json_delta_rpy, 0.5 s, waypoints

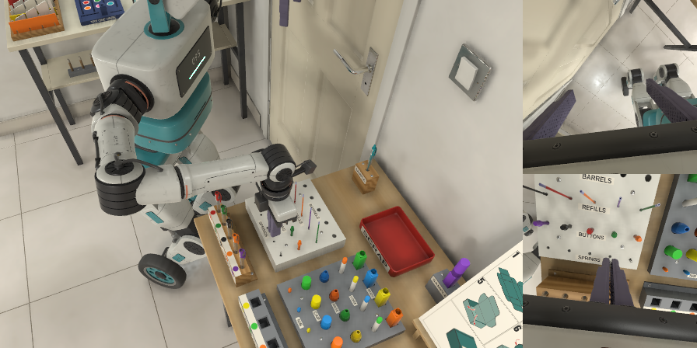R 465 -297 58, 0 0 -100, 66 -75 0, 3. L 316 306 285, 0 0 -100, 0 -100 0, 128. Base. Camera 618 -839 988, -20 59 -78, 95 33 0

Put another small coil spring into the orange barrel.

{"right": {"position": {"x": -42.1, "y": -36.8, "z": 82.3}, "rotation": {"roll": 0.0, "pitch": 0.1, "yaw": 0.0}, "grip": 0.00}, "left": {"position": {"x": -0.1, "y": 0.0, "z": 0.0}}, "base": {"forward": 0.0, "left": 0.1, "turn_left": 0.0}}
